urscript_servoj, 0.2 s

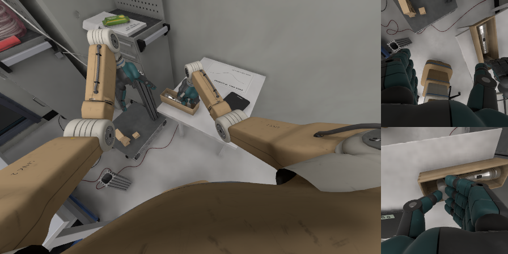R joints 40 3 61 5 -85 -26, 676 -169 98, 24 3 -97, 78 59 21, 4, tips 0 -18 180, 43 12 183, 14 12 183, -14 12 183, -43 12 183. L joints 52 4 67 13 -112 125, 651 127 243, 6 -6 -100, 32 -94 8, 156, tips 0 97 180, 43 -93 183, 14 -93 183, -14 -93 183, -43 -93 183. Torso joints 577. Camera 91 -18 730, 50 -14 -85, -26 -97 0
servoj([0.7059, 0.0549, 1.0688, 0.0913, -1.4783, -0.4565]) # right
rq_move(249) # right
set_thumb([0.000, -0.018, 0.180]) # right
set_index([0.043, 0.012, 0.183]) # right
set_middle([0.014, 0.012, 0.183]) # right
set_ring([-0.014, 0.012, 0.183]) # right
set_little([-0.043, 0.012, 0.183]) # right
servoj([0.9138, 0.0705, 1.1745, 0.2216, -1.9511, 2.1853]) # left
rq_move(0) # left
set_thumb([0.000, 0.097, 0.180]) # left
set_index([0.043, -0.093, 0.183]) # left
set_middle([0.014, -0.093, 0.183]) # left
set_ring([-0.014, -0.093, 0.183]) # left
set_little([-0.043, -0.093, 0.183]) # left
set_torso([0.577])

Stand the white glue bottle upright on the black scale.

servoj([0.7064, 0.0564, 1.0897, 0.0907, -1.5007, -0.4462]) # right
rq_move(255) # right
set_thumb([0.000, -0.010, 0.176]) # right
set_index([0.043, 0.008, 0.182]) # right
set_middle([0.014, 0.009, 0.182]) # right
set_ring([-0.014, 0.008, 0.182]) # right
set_little([-0.043, 0.008, 0.182]) # right
